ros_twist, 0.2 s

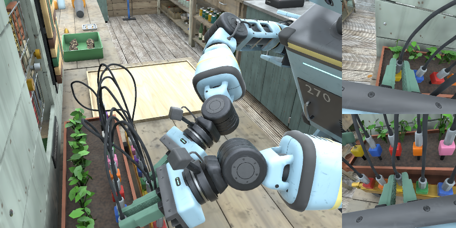R 752 51 117, 85 7 -52, 8 -100 0, 13. L 846 157 166, 85 -28 -44, -32 -95 -1, 13. Base. Camera 945 495 577, -40 -75 -52, -88 47 0

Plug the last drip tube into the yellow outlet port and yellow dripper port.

right_twist: {linear: {x: 0.002, y: 0.000, z: -0.042}, angular: {x: 0.01, y: 0.06, z: 0.02}}
right_gripper: {position: 0.000}
left_twist: {linear: {x: 0.000, y: -0.002, z: -0.040}, angular: {x: 0.01, y: 0.06, z: 0.00}}
left_gripper: {position: 0.000}
cmd_vel: {linear: {x: 0.000, y: 0.000}, angular: {z: 0.00}}
